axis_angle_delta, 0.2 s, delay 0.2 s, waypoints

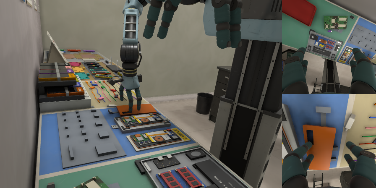R 174 -399 36, -15 -8 -99, -30 -95 12, 83, tips 19 -49 131, 19 50 131, -19 50 131, -19 -50 131. L 449 22 350, 0 0 -100, 0 -100 0, 112, tips 19 66 131, 19 -66 131, -19 -66 131, -19 66 131. Base. Camera 726 201 356, -68 -66 -32, -71 70 7

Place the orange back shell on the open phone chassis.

right position: -0.5 2.0 0.2; rotation: -0.27 -0.91 -0.30 5.0; gripper: 8.3; thumb: 0.0 0.0 0.0; index: 0.0 0.0 0.0; middle: 0.0 0.0 0.0; ring: 0.0 0.0 0.0
left position: 0.0 0.0 0.0; rotation: -0.47 -0.86 0.21 0.1
base: 0.1 0.0 0.0
